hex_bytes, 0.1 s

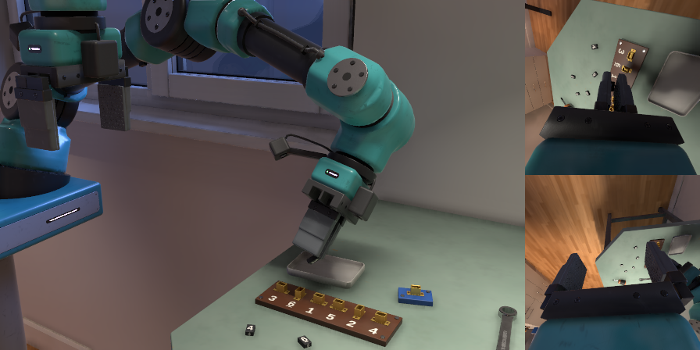R -198 124 578, 0 100 0, 47 0 88, 94. L 63 290 642, -47 81 -34, 39 54 75, 9. Camera 373, 0 29 96, 100 0 0

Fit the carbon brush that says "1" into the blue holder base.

8007FF8008008008000007AB83C7CD7D37C38E3EDA
